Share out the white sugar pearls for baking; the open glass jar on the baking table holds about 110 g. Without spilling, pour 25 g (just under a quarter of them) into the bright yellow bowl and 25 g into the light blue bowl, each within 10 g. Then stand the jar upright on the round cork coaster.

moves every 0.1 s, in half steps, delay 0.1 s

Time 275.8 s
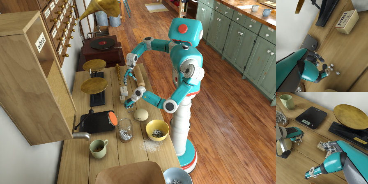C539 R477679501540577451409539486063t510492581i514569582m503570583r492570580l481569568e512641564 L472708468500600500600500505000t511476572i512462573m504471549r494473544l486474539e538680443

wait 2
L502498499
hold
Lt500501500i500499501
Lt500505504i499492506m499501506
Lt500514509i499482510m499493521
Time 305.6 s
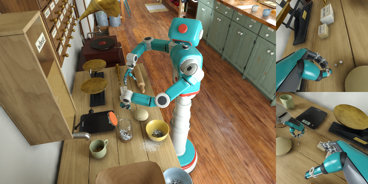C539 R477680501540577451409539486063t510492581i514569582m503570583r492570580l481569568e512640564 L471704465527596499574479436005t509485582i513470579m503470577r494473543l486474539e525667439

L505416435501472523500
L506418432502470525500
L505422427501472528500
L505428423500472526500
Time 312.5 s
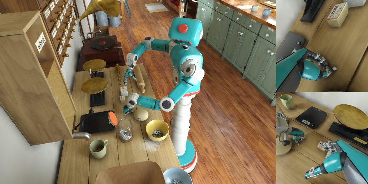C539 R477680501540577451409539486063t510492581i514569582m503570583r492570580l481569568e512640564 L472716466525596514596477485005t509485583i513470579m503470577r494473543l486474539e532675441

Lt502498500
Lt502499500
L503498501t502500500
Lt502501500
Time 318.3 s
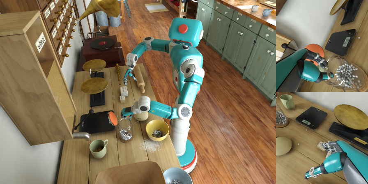C539 R477679501540578451409539486063t510492581i514569582m503570583r492570580l481569568e512640564 L471677421480598504596521482012t508492583i513470579m503470577r494473543l486474539e545665414

L511490595506492480500
L514516598508490476500
L512542592509490473500
L508562583509492473500
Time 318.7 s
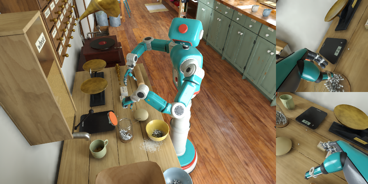C539 R477680501540578451409539486063t510492581i514569582m503570583r492570580l481569568e512640564 L473676440492599507599509487012t508492583i513470579m503470577r494473543l486474539e539667420

L507574574509492473500
L507582569509490473500
L507584567509490473500
L505582563508492478500
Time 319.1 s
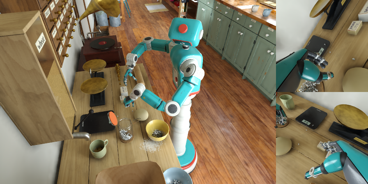C539 R477680501540578451409539486063t510492581i514569582m503570583r492570580l481569568e512640564 L475691456511599513599490493012t508492583i513470579m503470577r494473543l486474539e535672430

L504578554505494485500
L503568538
L504558521501500497500
L503542508
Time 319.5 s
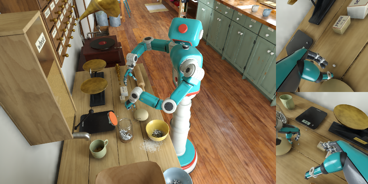C539 R477680501540577451409539486063t510492581i514569582m503570583r492570580l481569568e512640564 L476707468522596517598478497012t508492583i513470579m503470577r494473543l486474539e535676439

L504528502
L502516499
L502510499
L502506499
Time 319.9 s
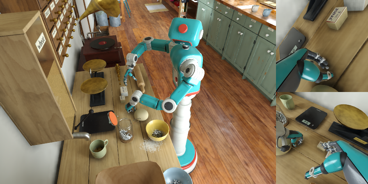C539 R477680501540577451409539486063t510492581i514569582m503570583r492570580l481569568e512640564 L476715469523596517597478497012t508492583i513470579m503470577r494473543l486474539e535678441

L503504498
hold
hold
hold
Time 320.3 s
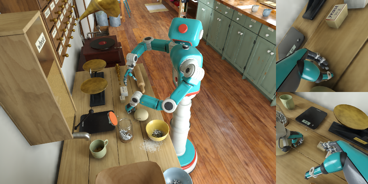C539 R477680501540577451409539486063t510492581i514569582m503570583r492570580l481569568e512640564 L476716469523596517597478497012t508492583i513470579m503470577r494473543l486474539e535678441

hold
hold
L503498498
hold
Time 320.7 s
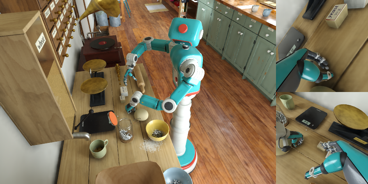C539 R477680501540577451409539486063t510492581i514569582m503570583r492570580l481569568e512640564 L476716469523596517597478497012t508492583i513470579m503470577r494473543l486474539e535678441

L503498498
hold
hold
Lt501496499
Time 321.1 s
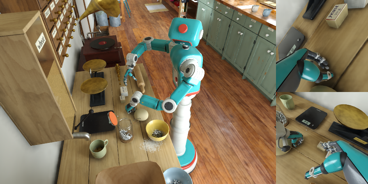C539 R477680501540577451409539486063t510492581i514569582m503570583r492570580l481569568e512640564 L476716469523596517597478497012t508492583i513470579m503470577r494473543l486474539e535678441

Lt501492499
hold
hold
hold
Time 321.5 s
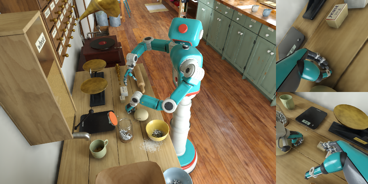C539 R477680501540577451409539486063t510492581i514569582m503570583r492570580l481569568e512640564 L476716469523596517597478497006t509486582i513470579m503470577r494473543l486474539e535678441

hold
hold
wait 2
L502496499
L502494499
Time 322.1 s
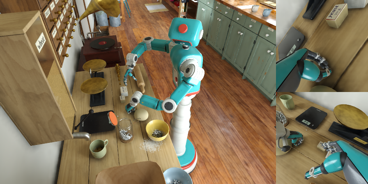C539 R477680501540577451409539486063t510492581i514569582m503570583r492570580l481569568e512640564 L476716469523596517597478497005t509485582i513470579m503470577r494473543l486474539e535678441

L503490498
L503488498
L502484499
L503480501
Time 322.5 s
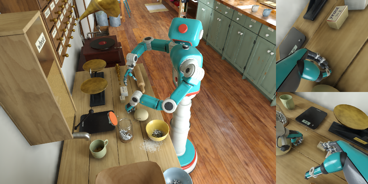C539 R477680501540577451409539486063t510492581i514569582m503570583r492570580l481569568e512640564 L476714468523596517597478497005t509485582i513470579m503470577r494473543l486474539e535678441

L504484500
hold
hold
L502500499
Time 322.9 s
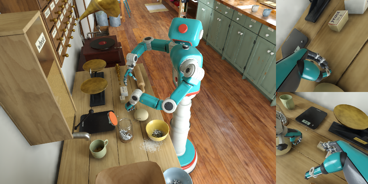C539 R477680501540577451409539486063t510492581i514569582m503570583r492570580l481569568e512640564 L476712468523596517597478497005t509485582i513470579m503470577r494473543l486474539e535677440

hold
hold
L504488500
L503476498
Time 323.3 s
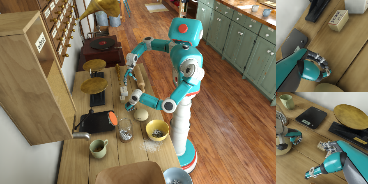C539 R477680501540577451409539486063t510492581i514569582m503570583r492570580l481569568e512640564 L476712468523596517597478497005t509485582i513470579m503470577r494473543l486474539e535677440

L502456492
L502440482499500503500
L498424461498504511500
L494416442494508520500
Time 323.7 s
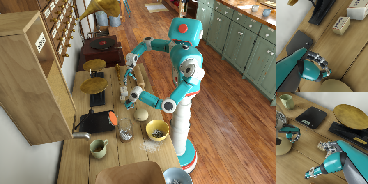C539 R477680501540577451409539486063t510492581i514569582m503570583r492570580l481569568e512640564 L476704467522596517598478497005t509485582i513470579m503470577r494473543l486474539e534676438

L492416432494508523500
L491418427493508526500
L492422422493508526500
L493428419492510524500
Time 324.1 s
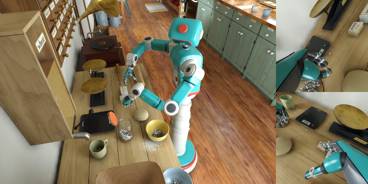C539 R477680501540577451409539486063t510492581i514569582m503570583r492570580l481569568e512640564 L473686453507599512600494492005t509485582i513470579m503470577r494473543l486474539e534671429

L495442411492510524500
L499460403492508524500
L506488406494506523500
L508510416494506520500
